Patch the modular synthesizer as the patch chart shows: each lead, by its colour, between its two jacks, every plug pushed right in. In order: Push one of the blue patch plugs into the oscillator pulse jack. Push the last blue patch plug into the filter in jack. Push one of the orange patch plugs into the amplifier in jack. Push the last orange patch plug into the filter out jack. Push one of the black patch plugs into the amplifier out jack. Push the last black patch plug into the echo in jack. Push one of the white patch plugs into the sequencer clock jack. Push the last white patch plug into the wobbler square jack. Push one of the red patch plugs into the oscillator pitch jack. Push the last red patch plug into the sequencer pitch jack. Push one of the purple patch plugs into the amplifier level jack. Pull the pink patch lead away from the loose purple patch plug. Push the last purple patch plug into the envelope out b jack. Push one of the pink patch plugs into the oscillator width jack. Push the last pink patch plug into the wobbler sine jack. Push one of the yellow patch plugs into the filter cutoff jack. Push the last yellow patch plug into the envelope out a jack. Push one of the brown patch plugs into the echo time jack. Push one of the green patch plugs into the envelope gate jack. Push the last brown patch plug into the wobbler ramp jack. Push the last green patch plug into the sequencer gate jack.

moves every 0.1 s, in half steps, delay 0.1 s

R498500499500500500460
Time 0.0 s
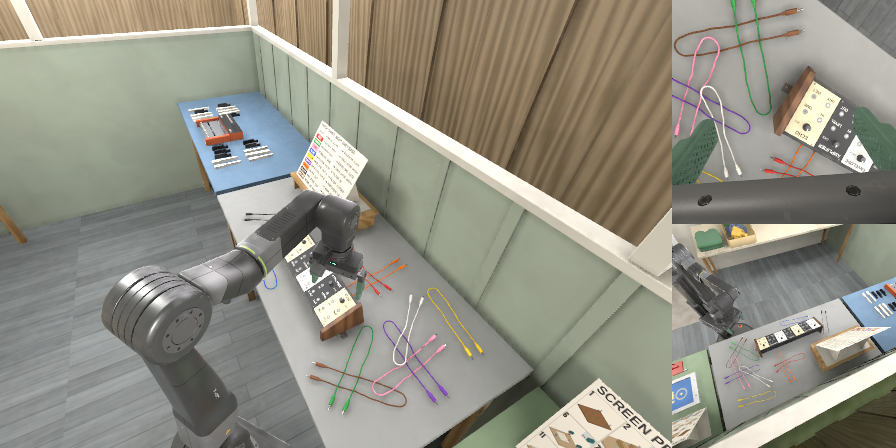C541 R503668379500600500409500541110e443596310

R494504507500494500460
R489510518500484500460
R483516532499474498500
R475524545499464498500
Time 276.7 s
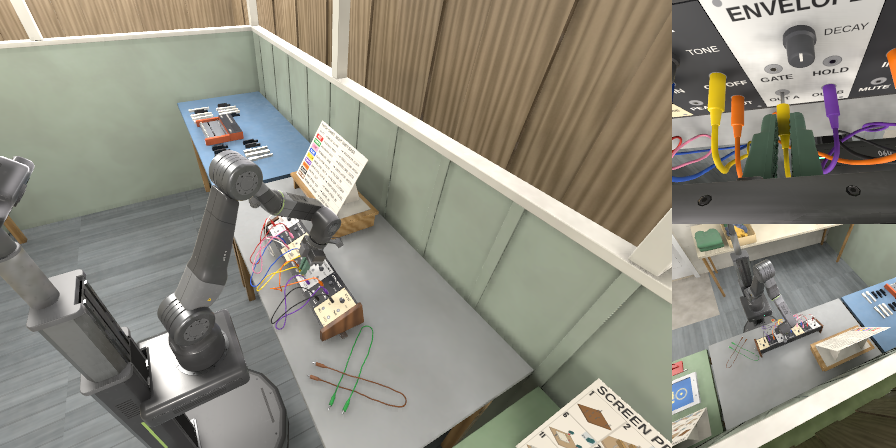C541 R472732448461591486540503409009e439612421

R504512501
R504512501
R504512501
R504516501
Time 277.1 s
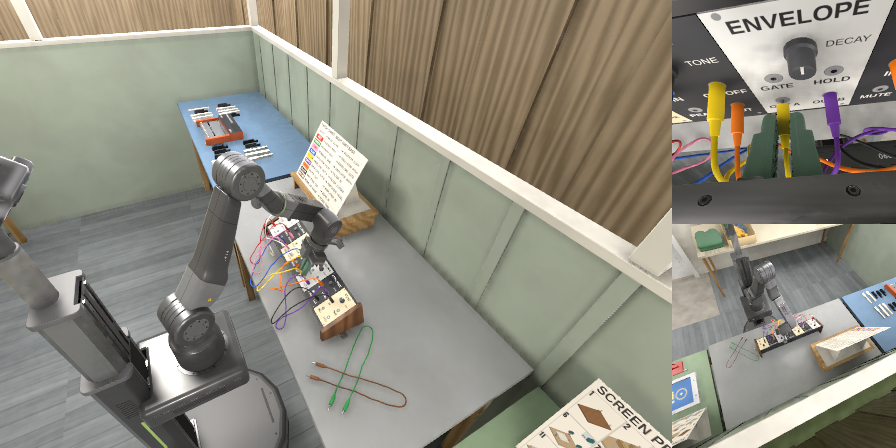C541 R473733448461591486540504409009e441613422

R504516501
R502510501
hold
hold
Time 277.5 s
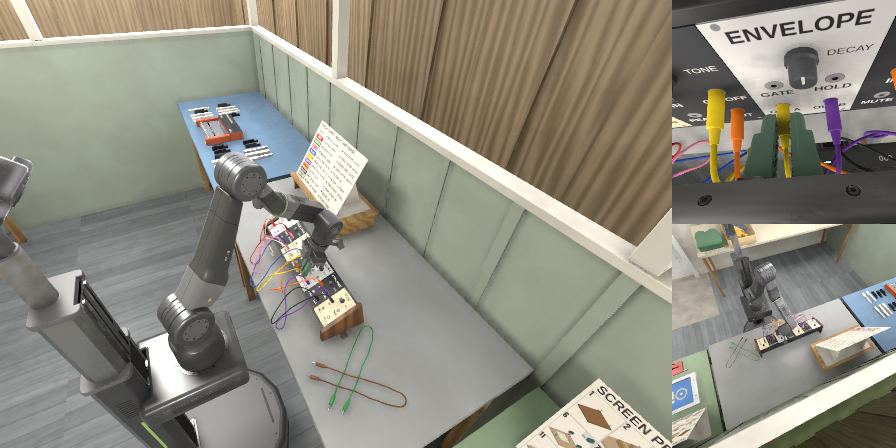C541 R473734448461591486540504409009e441614423

R500504500
R498498499501500496510
R499498498501500498509
hold
hold
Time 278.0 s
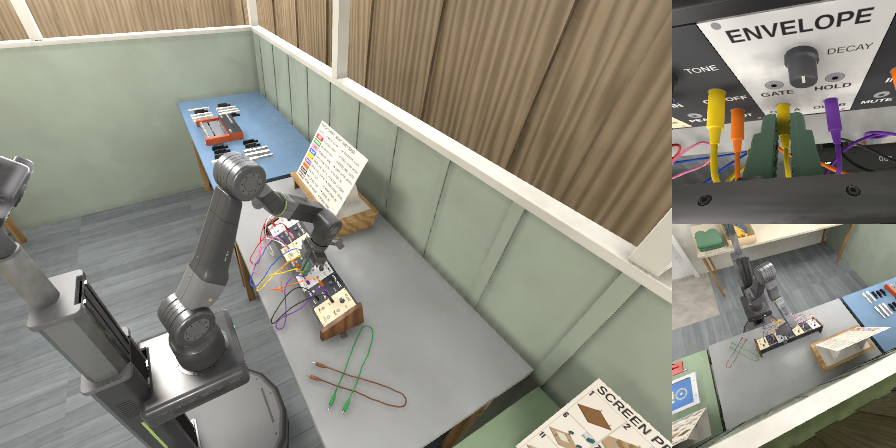C541 R473734448461591486540503409018e441614422

R498494499
R504484501
R510468503
R514448502
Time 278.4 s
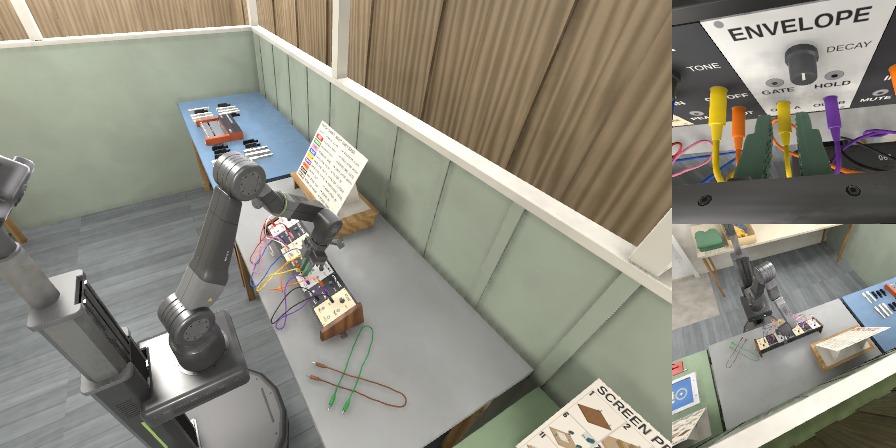C541 R474733448461591486540503409018e440613422

R516430502
R507412496500502500500
R500402485496510501508
R498414464482530503500
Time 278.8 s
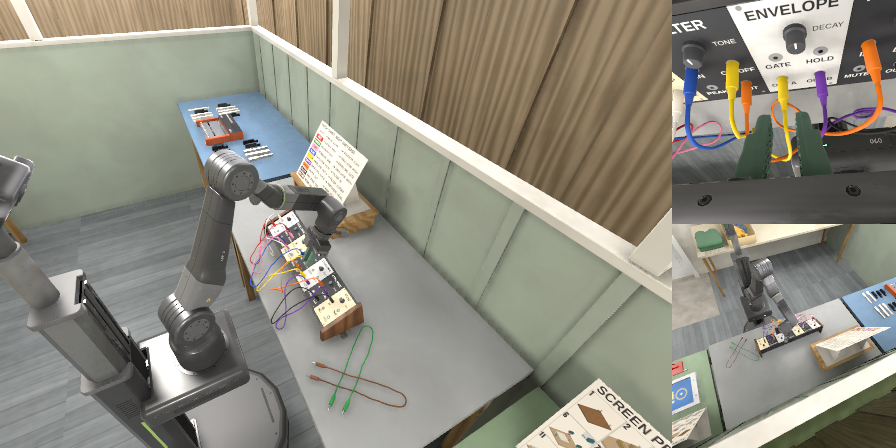C541 R477718449462591487540503408018e436609416

R502438449470548504500
R504464441465556507500
R505482439463558506500
R504494441461558506500
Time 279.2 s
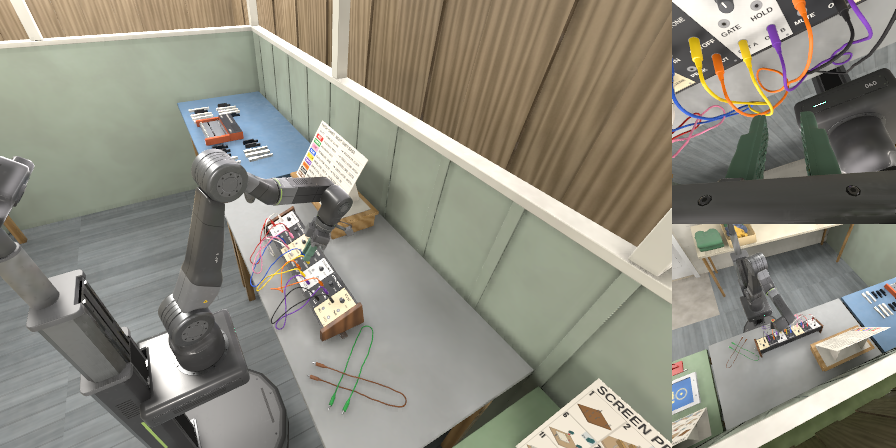C541 R477704439454587483510486401026e434606410

R504498443459556505500
R506500443459556505500
R506502441460556503500
R504504443460554503500
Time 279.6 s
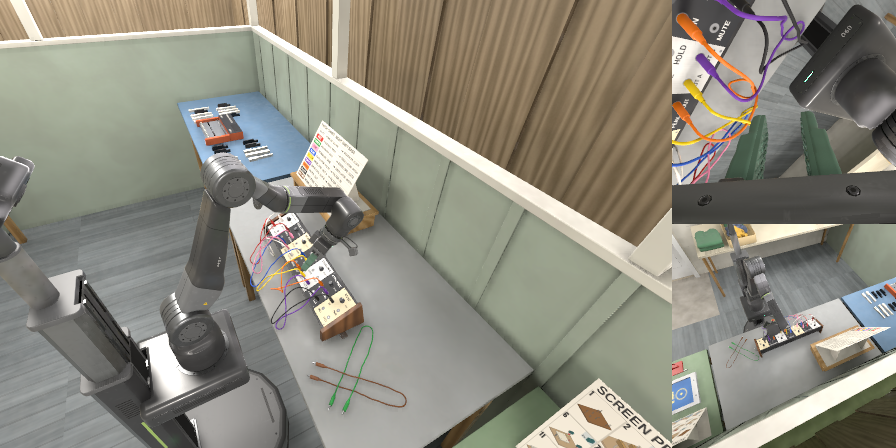C541 R478703427443580481469457415026e439607407

R504506443457552505500
R505508445457552505500
R505508445455554504500
R505508445455552504500
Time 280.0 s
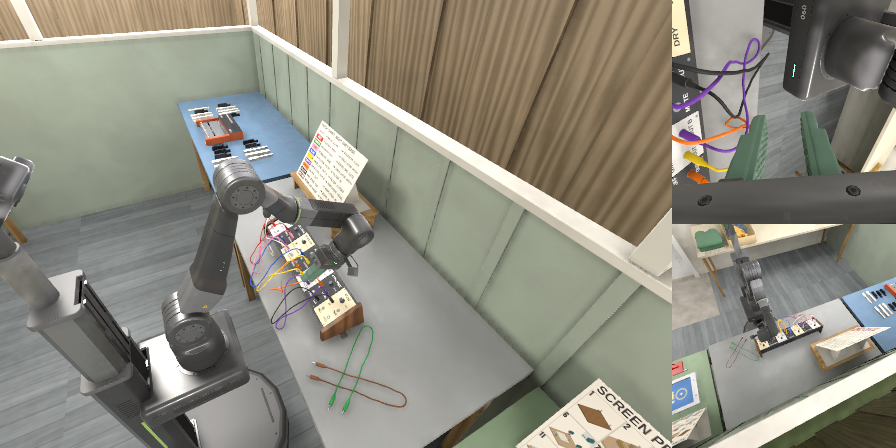C541 R480704414433572482442434452026e446609404

R505510445455552506500
R506512448455552506500
R506514448455550504500
R506518448455550504500
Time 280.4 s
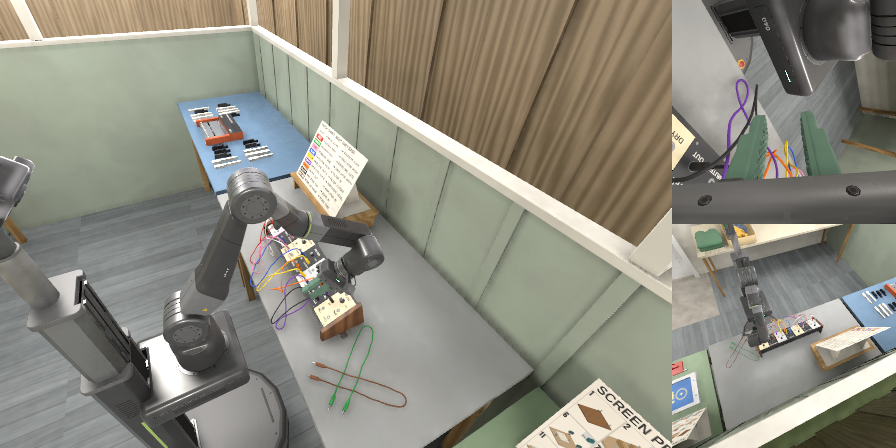C541 R482707403424564489436423502026e453612400

R508522448453550503500
R512526451453550503500
R513532454455552504500
R514538452455552504500
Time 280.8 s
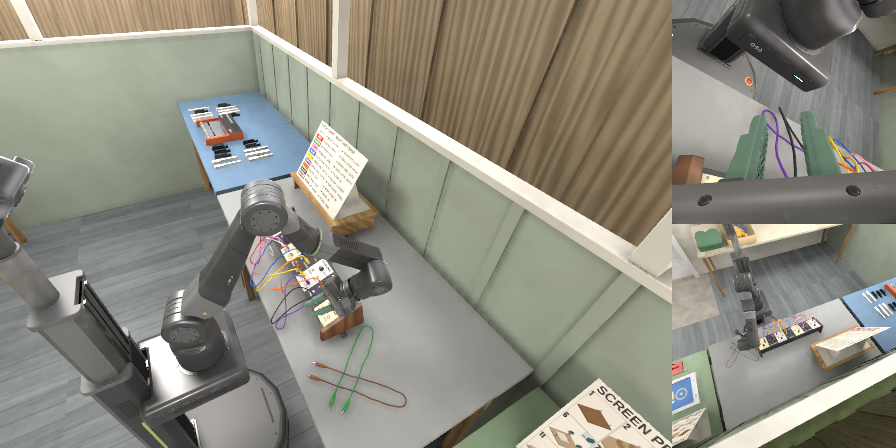C541 R484713390419558499452433557026e463618391

R516542452453552503500
R517546455453552503500
R516548457455550504500
R518550459457550506500
